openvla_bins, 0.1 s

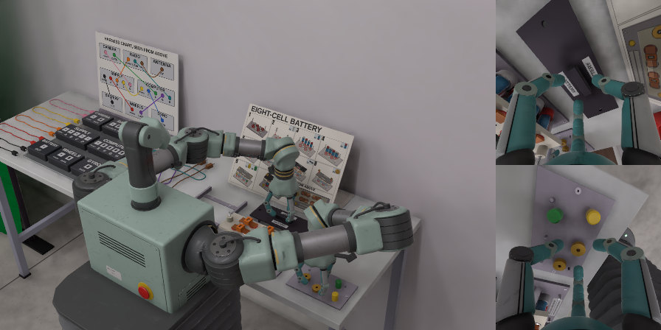R 198 335 1716, 3 84 55, -72 40 -57, 52, tips 0 -34 146, 29 17 146, -29 17 146. L 117 156 1965, 3 84 55, 59 -46 66, 49, tips 0 32 147, 28 -16 146, -28 -16 147. Base. Camera 1263, -3 -84 -55

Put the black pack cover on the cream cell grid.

128 128 128 128 128 128 93 128 128 128 128 128 128 128 128 128 128 129 129 128 128 128 83 128 124 128 125 129 128 131 130 128 128 128 128
